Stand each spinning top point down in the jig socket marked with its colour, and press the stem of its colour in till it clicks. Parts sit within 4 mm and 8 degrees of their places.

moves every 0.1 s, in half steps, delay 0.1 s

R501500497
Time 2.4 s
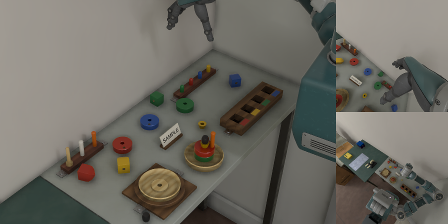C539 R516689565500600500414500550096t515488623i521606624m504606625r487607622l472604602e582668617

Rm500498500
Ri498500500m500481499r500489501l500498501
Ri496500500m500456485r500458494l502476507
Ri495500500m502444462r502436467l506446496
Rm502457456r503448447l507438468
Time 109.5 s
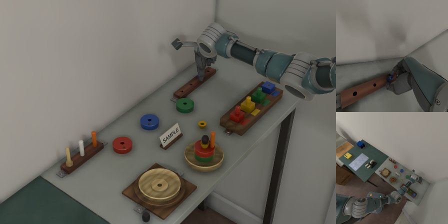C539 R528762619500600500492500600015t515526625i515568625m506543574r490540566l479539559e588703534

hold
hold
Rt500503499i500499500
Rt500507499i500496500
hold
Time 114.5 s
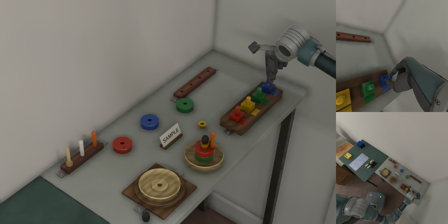C539 R581752599500600500492500600001t516535624i516560626m506544568r490541561l478540555e642711516

R501510497
R501508497
R499504498
hold
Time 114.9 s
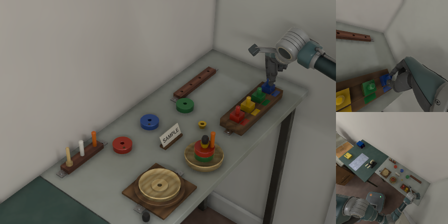C539 R581753599500600500493500600001t516536624i516560626m506544568r490541561l478540555e642712515

hold
hold
Rt500502499i500497499
Rt501500500i500501500
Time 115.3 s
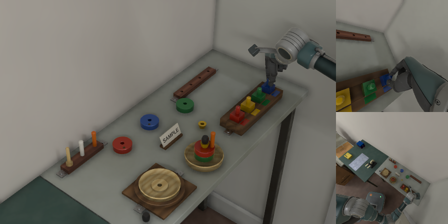C539 R581753599500600500493500600001t515535624i516560626m506544568r490541561l478540555e642712515

Rt500499500
Rt500495500i500505500m500500502r500500501l500500501
Rt499493500i499506500r500500502l500500502
Rm500500502r500499503
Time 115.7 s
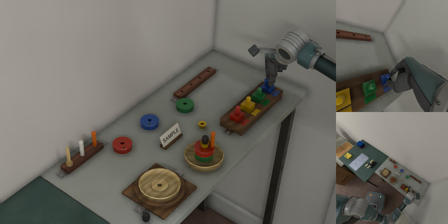C539 R581753599500600500492500600006t515532624i516562625m506544570r490541562l478540556e642712515

Rm500500502r500499503l500500502
Rm500500502r500499503
R501490497m500500502
R501476497m500500502l501499502
R499468496m500500502
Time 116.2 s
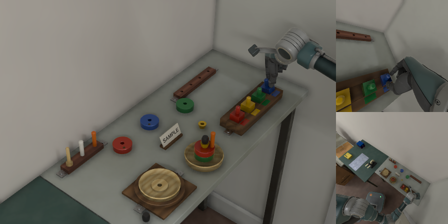C539 R581752599500600500493500600011t515529624i515565626m506544572r490540565l478540558e642711515

R497470497
R495478498i500499500m500500501
R497486497
hold
